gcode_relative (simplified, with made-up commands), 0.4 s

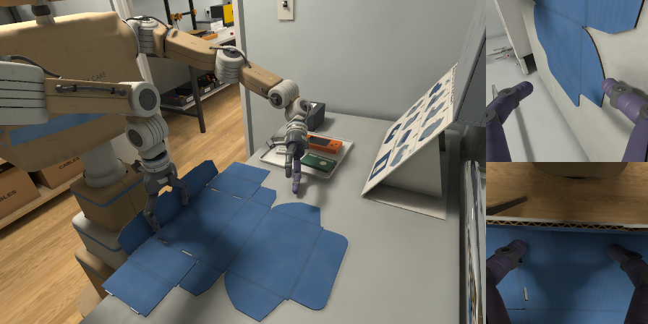R 358 -49 32, -1 0 -100, -2 100 0, 89, tips 0 -53 146, 0 53 146. L 598 170 64, 29 -85 -44, 1 47 -88, 75, tips 0 46 146, 0 -46 146. Base. Camera 838 -388 525, -48 69 -54, 85 53 -8

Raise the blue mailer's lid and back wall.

T1 G91 G1 X-0.4 Y0.4 Z-7.5 A0.0 B0.0 C0.0 S89.1
T2 G91 G1 X0.0 Y1.1 Z-0.5
